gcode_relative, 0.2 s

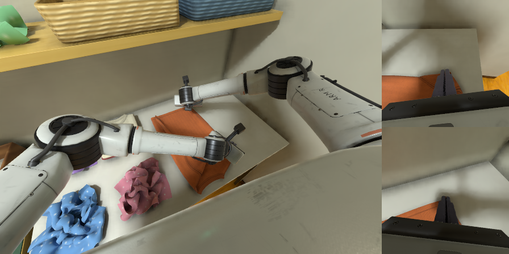R 663 -205 809, 60 -24 -76, -37 -93 0, 2. L 346 -299 811, 27 -62 -74, -92 -39 0, 3. Base. Head -20 52. Camera 140 -25 1311, 58 -21 -79, -34 -94 0

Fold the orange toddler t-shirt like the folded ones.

T1 G91 G1 X-0.5 Y1.0 Z3.0 A0.0 B0.0 C0.0 S1.9
T2 G91 G1 X-0.4 Y1.9 Z5.0 A0.0 B0.0 C0.0 S1.7
